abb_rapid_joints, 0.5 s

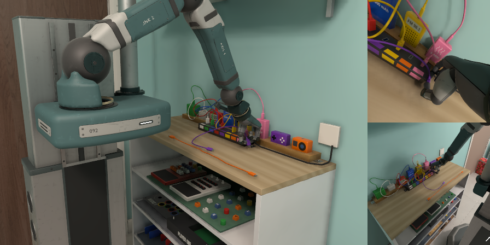R joints -90 52 101 -10 9, 45 604 9, -10 1 -100, 13 99 0, 4, tips 18 33 106, 19 59 107, 7 44 67. Torso joints 712. Base. Camera 817 -266 376, -78 58 -24, 59 81 1
MoveAbsJ [-89.5,52.4,100.5,-10.3,9.1], vmax, fine, tool0;
g_MoveTo 4.3;
Set_thumb [17.7,32.6,106.5];
Set_index [18.9,59.3,107.5];
Set_middle [6.6,44.4,66.6];
Set_torso [712.2];
Set_base [0.0,0.0,0.0];

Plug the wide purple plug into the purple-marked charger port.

MoveAbsJ [-89.3,50.6,101.6,-9.5,8.8], vmax, fine, tool0;
g_MoveTo 0.0;
Set_thumb [20.2,48.6,98.5];
Set_index [21.1,44.6,98.7];
Set_middle [6.6,44.3,63.7];
Set_base [-0.1,0.0,0.0];
